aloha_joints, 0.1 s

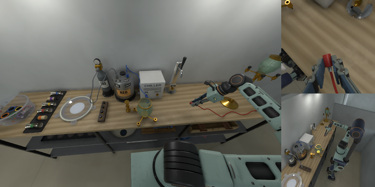R joints 104 85 94 101 -63 80 -61, 392 -305 123, 24 35 -90, 84 -54 1, 19. Torso joints 399. Base. Head -5 47. Camera -1 128 685, 68 -6 -73, -9 -100 0
[1.814, 1.491, 1.641, 1.770, -1.102, 1.392, -1.063, 0.14, 0.399, 0.000, 0.000, 0.000, -0.085, 0.821]

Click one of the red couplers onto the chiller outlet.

[1.819, 1.428, 1.646, 1.910, -1.080, 1.274, -0.781, 0.00, 0.399, 0.000, 0.000, 0.000, -0.085, 0.821]
